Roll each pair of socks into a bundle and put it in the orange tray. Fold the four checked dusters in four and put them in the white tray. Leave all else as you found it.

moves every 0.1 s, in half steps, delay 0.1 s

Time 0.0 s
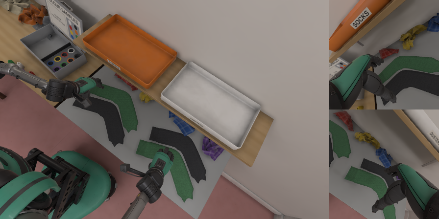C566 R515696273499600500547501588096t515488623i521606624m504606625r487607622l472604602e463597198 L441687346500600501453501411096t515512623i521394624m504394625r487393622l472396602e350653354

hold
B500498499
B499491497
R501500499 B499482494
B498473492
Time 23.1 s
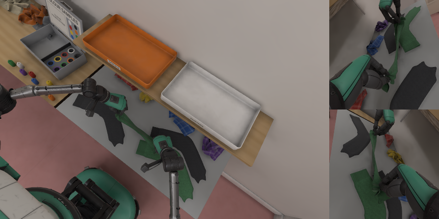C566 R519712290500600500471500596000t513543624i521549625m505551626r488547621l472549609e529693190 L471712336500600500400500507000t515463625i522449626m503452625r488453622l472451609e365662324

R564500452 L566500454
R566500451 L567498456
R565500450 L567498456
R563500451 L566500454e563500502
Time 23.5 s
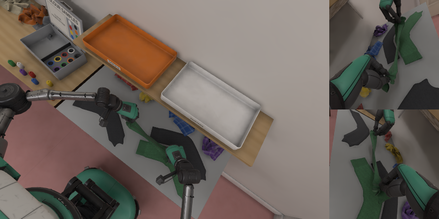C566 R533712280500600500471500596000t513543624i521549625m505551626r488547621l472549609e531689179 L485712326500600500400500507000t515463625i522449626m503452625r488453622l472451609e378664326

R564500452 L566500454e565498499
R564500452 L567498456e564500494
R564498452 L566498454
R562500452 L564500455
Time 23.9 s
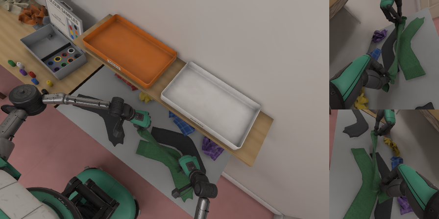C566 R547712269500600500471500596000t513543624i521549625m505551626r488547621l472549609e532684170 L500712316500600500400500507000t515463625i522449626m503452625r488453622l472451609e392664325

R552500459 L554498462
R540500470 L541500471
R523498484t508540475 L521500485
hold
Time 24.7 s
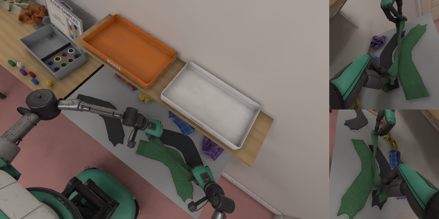C566 R559712259500600500471500596000t512545623i521546624m504552626r488547621l472549609e532681165 L512712307500600500400500507000t515463625i522449626m503452625r488453622l472451609e405665322

hold
hold
hold
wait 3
R507502510 L506506508
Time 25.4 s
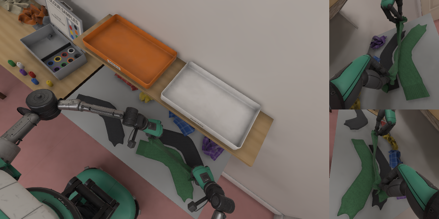C566 R559712259500600500471500596000t512545623i521545624m504552626r488547621l472549609e532681165 L513712307500600500400500507000t515463625i522449626m503452625r488453622l472451609e405665322

R513506522 L511512516
R520512532 L518516522
R522516536 L519520523
R518522529 L515526519
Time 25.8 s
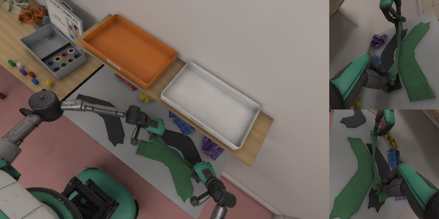C566 R563714265500600500471500596000t512545623i521545624m504552626r488547621l472549609e533682170 L515715311500600500400500507000t515463625i522449626m503452625r488453622l472451609e407666321

R510528518 L508528511
R498534501 L499530498
R490536485 L491532487e493508500
R482534474 L485532479
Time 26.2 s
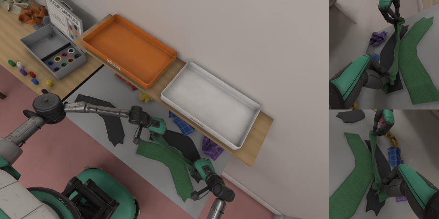C566 R564721267500600500471500596000t512545623i521545624m504552626r488547621l472549609e533685175 L517721312500600500400500507000t515463625i522449626m503452625r488453622l472451609e409668319

R477530467 L482528474
R476530466 L478528472
R476528466 L478528472
R475528464 L478528469
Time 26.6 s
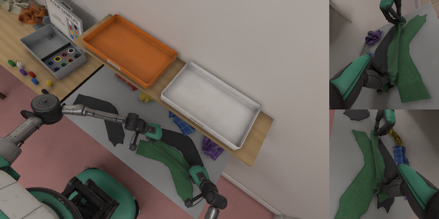C566 R560727261500600500471500596000t512545623i521545624m504552626r488547621l472549609e530686167 L513727307500600500400500507000t515463625i522449626m503452625r488453622l472451609e406671320

R475528464 L478526469
R475528464 L478526469
R475526464 L479526471
R478522469 L483520475
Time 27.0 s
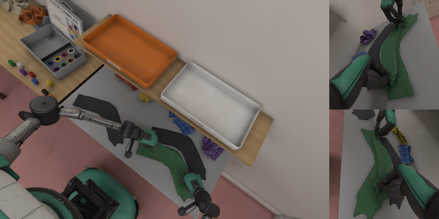C566 R554733254500600500471500596000t512545623i521545624m504552626r488547621l472549609e526684157 L508733301500600500400500507000t515463625i522449626m503452625r488453622l472451609e402674320

R484518477 L486516480
R491510487 L491508491
hold
L500500500
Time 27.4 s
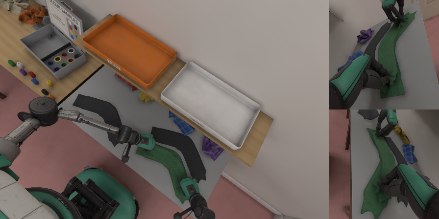C566 R550737248500600500471500596000t512545623i521545624m504552626r488547621l472549609e524683152 L505737297500600500400500507000t515463625i522449626m503452625r488453622l472451609e400676319

hold
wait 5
R499502488 L494502499
R499504481 L490504497
R500502486
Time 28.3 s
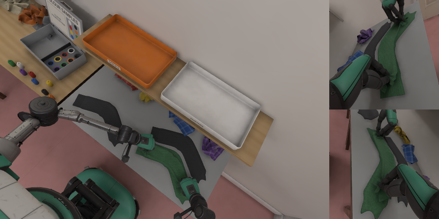C566 R550737248500600500471500596000t512545623i521545624m504552626r488547621l472549609e523683151 L505737296500600500400500507000t515463625i522449626m503452625r488453622l472451609e400676319

hold
hold
hold
R499500498t508537477i497480489 L497498500t506456475m502511494r500499500
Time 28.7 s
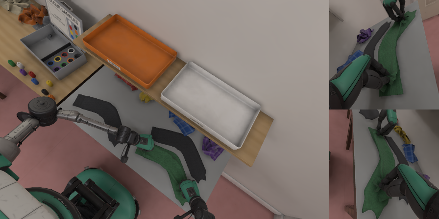C566 R550738246500600500471500596000t512545623i521545624m504552626r488547621l472549609e523682150 L504737296500600500400500507000t515463625i522449626m503452625r488453622l472451609e399677319

R499498496t506523487i499492495m500494495r499508502l498507501 Lt503471485i498514493m501501497r499492501l498493501
Rt503495499i500513501m499511499r499518502l498517501 L496498501t500498497i499491500m500484501r499481501l498483501
R500498497t503475502i500524502m500517500r499525500l500523500 Lt499516500i500480500m499479501r499475500l500475500e498492504
Rt502469502i500523501m501515499r500519500 L497498500t499522501i496478499m501483500r501481499l502480499
